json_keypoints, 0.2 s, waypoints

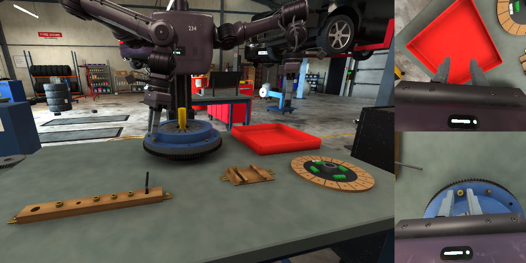R 466 -173 963, 8 -21 -97, -95 -33 0, 24. L 433 347 1045, 0 0 -100, 77 -64 0, 37. Base. Camera 1073 -163 1135, -93 21 -29, 23 97 -1
{"right": {"points": [456.3, -147.9, 1080.3, 486.1, -166.0, 963.4, 444.9, -180.2, 963.2]}, "left": {"points": [433.0, 346.7, 1165.0, 454.5, 328.4, 1045.0, 410.8, 364.6, 1045.0]}, "base": [0.0, 0.0, 0.000]}

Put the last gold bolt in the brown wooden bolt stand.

{"right": {"points": [456.3, -147.2, 1066.8, 486.1, -165.4, 949.9, 444.9, -179.5, 949.7]}, "left": {"points": [432.9, 346.7, 1165.0, 454.3, 328.5, 1045.0, 410.7, 364.7, 1045.1]}}
